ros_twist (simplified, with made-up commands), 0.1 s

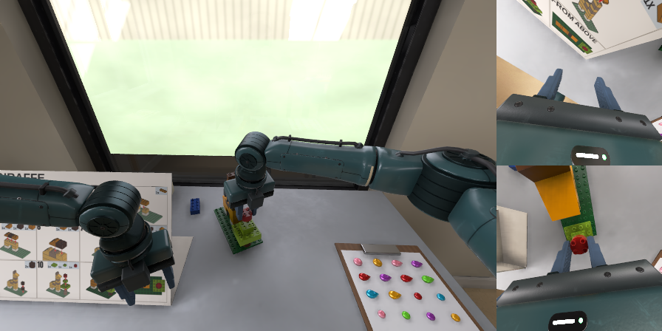R 512 26 868, 19 9 -98, 45 -89 1, 30. L 321 200 848, 0 -1 -100, 46 -89 1, 60. Base. Camera 119 4 1253, 85 4 -52, 4 -100 0

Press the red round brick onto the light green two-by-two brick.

right_twist: {linear: {x: 0.002, y: -0.002, z: -0.042}, angular: {x: 0.00, y: 0.00, z: 0.00}}
right_gripper: {position: 0.000}
left_twist: {linear: {x: 0.000, y: 0.000, z: 0.000}, angular: {x: 0.00, y: 0.00, z: 0.00}}
left_gripper: {position: 0.060}
cmd_vel: {linear: {x: 0.000, y: 0.000}, angular: {z: 0.00}}
